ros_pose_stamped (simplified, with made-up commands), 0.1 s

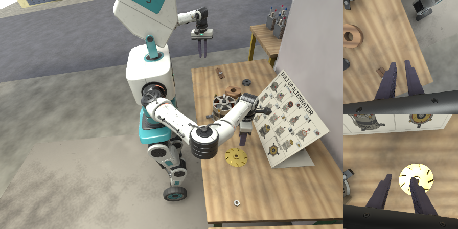R 433 -302 87, 0 1 -100, -29 -96 -1, 44. L 361 298 247, 0 0 -100, -93 36 0, 20. Base. Camera 166 -840 887, -6 70 -71, 98 -8 -16
right_pose: {position: {x: 0.4327, y: -0.3022, z: 0.0872}, orientation: {x: -0.989, y: 0.145, z: -0.001, w: 0.003}}
right_gripper: {position: 0.0437}
left_pose: {position: {x: 0.3606, y: 0.2982, z: 0.2466}, orientation: {x: 0.564, y: -0.826, z: 0.000, w: 0.003}}
left_gripper: {position: 0.0201}
base: {forward: 0.0000, left: 0.0000, turn_left: 0.000}

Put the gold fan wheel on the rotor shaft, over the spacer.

right_pose: {position: {x: 0.4325, y: -0.3019, z: 0.0872}, orientation: {x: -0.989, y: 0.145, z: -0.001, w: 0.002}}
left_pose: {position: {x: 0.3602, y: 0.2985, z: 0.2467}, orientation: {x: 0.564, y: -0.826, z: 0.000, w: 0.002}}
base: {forward: 0.0000, left: 0.0000, turn_left: -0.081}
